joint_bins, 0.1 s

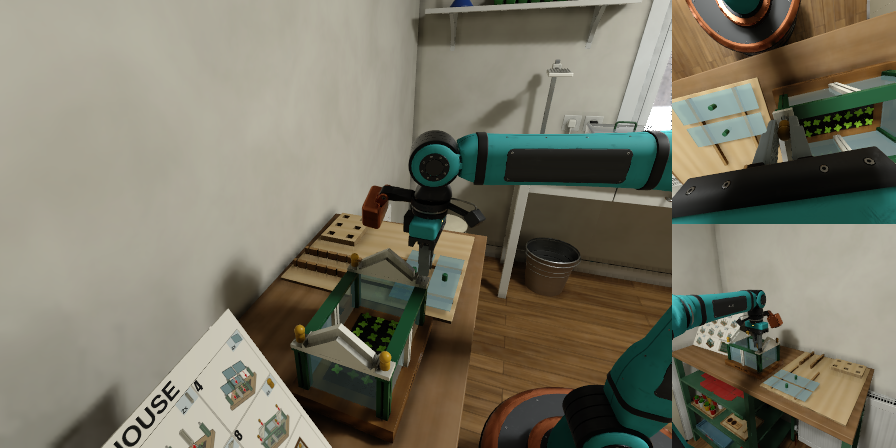R joints -7 -17 108 0 89 13, 480 52 181, 0 0 -100, 10 99 0, 16. Camera 423 697 620, 31 -83 -47, -94 -33 -4

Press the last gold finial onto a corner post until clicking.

128 128 130 128 126 128 0
